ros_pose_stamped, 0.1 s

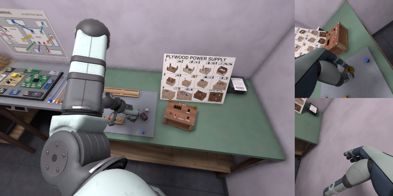R 332 -452 550, 0 0 -100, 100 0 0, 81, tips 13 -10 103, 18 89 104, 3 90 105, -11 90 102. L 319 353 119, -1 0 -100, -83 56 1, 5, tips 13 -27 104, 14 -51 106, 6 -38 53, -8 -35 47. Base. Head 43 52. Camera 107 53 764, 45 42 -79, 69 -73 0
right_pose: {position: {x: 0.3317, y: -0.4518, z: 0.5500}, orientation: {x: -0.707, y: -0.707, z: 0.001, w: 0.000}}
right_gripper: {position: 0.0806}
right_thumb: {thumb_x: 0.0125, thumb_y: -0.0103, thumb_z: 0.1033}
right_index: {index_x: 0.0178, index_y: 0.0890, index_z: 0.1043}
right_middle: {middle_x: 0.0033, middle_y: 0.0896, middle_z: 0.1053}
right_ring: {ring_x: -0.0105, ring_y: 0.0899, ring_z: 0.1022}
left_pose: {position: {x: 0.3193, y: 0.3533, z: 0.1194}, orientation: {x: 0.467, y: -0.884, z: -0.001, w: 0.004}}
left_gripper: {position: 0.0048}
left_thumb: {thumb_x: 0.0130, thumb_y: -0.0269, thumb_z: 0.1042}
left_index: {index_x: 0.0136, index_y: -0.0511, index_z: 0.1056}
left_middle: {middle_x: 0.0057, middle_y: -0.0375, middle_z: 0.0528}
left_ring: {ring_x: -0.0085, ring_y: -0.0354, ring_z: 0.0472}
base: {forward: 0.0000, left: 0.0000, turn_left: 0.000}
head: {pan: 0.757, tilt: 0.906}

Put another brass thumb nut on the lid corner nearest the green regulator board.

right_pose: {position: {x: 0.3320, y: -0.4526, z: 0.5496}, orientation: {x: -0.707, y: -0.707, z: 0.000, w: 0.001}}
left_pose: {position: {x: 0.3575, y: 0.3084, z: 0.1196}, orientation: {x: 0.520, y: -0.854, z: -0.001, w: 0.004}}
left_gripper: {position: 0.0000}
left_thumb: {thumb_x: 0.0137, thumb_y: -0.0366, thumb_z: 0.1014}
left_index: {index_x: 0.0150, index_y: -0.0410, index_z: 0.1024}
left_middle: {middle_x: 0.0057, middle_y: -0.0375, middle_z: 0.0527}
left_ring: {ring_x: -0.0085, ring_y: -0.0358, ring_z: 0.0467}
base: {forward: 0.0000, left: -0.0001, turn_left: 0.000}
